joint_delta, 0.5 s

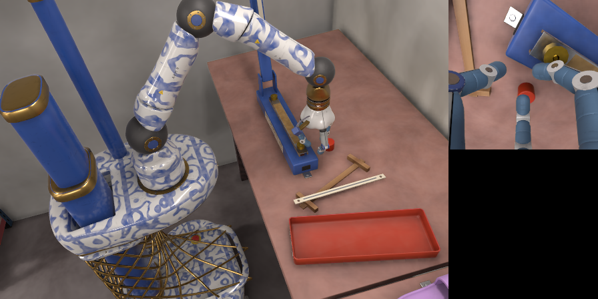R joints -9 32 -28 101 19 52 -112, 516 -97 864, 0 0 -100, 8 100 0, 39, tips 0 -30 146, 21 8 145, -26 15 146. Torso joints 458. Camera 130 -788 1662, 11 70 -71, 94 -30 -15

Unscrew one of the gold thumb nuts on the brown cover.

R472441496599481453516508t500500500i507511503m499500500
